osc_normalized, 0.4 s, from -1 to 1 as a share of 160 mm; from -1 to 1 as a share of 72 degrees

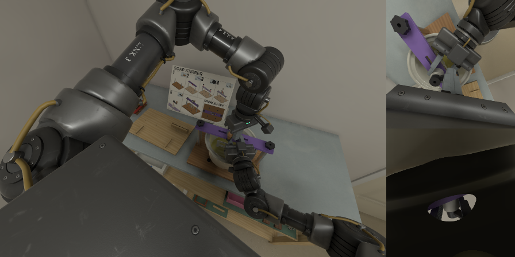R 527 127 212, 79 61 -5, -61 79 0, 37. L 479 107 263, 1 0 -100, -87 49 -1, 0. Base. Head 37 51. Camera 111 45 720, 51 38 -78, 60 -80 0

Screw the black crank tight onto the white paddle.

[0.000, 0.000, 0.000, 0.000, 0.000, 0.000, 0.51, 0.204, 0.394, 0.001, 0.004, 0.000, 0.088, 1.00, 0.000, 0.000, 0.000, 0.000, 0.000]
